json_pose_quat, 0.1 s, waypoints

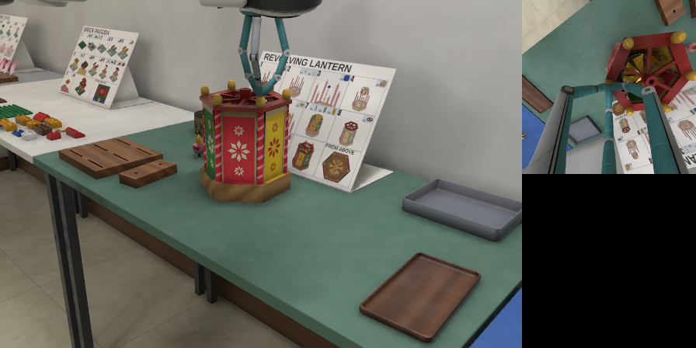R 464 -429 246, 0 0 -100, 99 13 0, 0, tips 0 -6 199, 5 3 199, -6 3 199. Base. Camera -459 -789 448, 87 34 -36, 37 -93 1
{"arm": {"position": [0.464, -0.429, 0.246], "rotation": [0.001, 0.660, 0.751, -0.001], "gripper": 0.000, "thumb": [0.000, -0.006, 0.199], "index": [0.005, 0.003, 0.199], "middle": [-0.006, 0.003, 0.199]}, "base": [0.000, 0.000, 0.000]}

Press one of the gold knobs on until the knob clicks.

{"arm": {"position": [0.463, -0.429, 0.226], "rotation": [0.000, 0.666, 0.746, 0.000], "thumb": [0.000, -0.004, 0.199], "index": [0.003, 0.002, 0.198], "middle": [-0.003, 0.002, 0.198]}}
